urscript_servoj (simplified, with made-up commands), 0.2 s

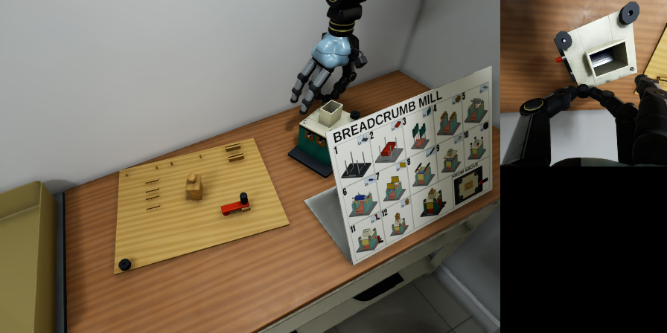R joints 28 47 19 91 -16 45 -88, 767 -179 159, -1 4 -100, 8 100 4, 19, tips 0 -23 175, 30 98 175, 0 19 177, -30 94 176. Torso joints 627. Base. Camera 220 311 653, 62 -25 -74, -45 -89 -8
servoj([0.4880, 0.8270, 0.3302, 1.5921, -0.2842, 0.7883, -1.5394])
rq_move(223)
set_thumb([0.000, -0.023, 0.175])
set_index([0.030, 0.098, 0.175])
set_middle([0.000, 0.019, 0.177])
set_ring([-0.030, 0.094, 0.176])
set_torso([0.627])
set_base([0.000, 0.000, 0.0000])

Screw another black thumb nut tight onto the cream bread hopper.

servoj([0.4866, 0.8326, 0.3284, 1.5919, -0.2857, 0.7828, -1.5380])
rq_move(248)
set_thumb([0.000, -0.013, 0.173])
set_middle([0.000, 0.006, 0.173])
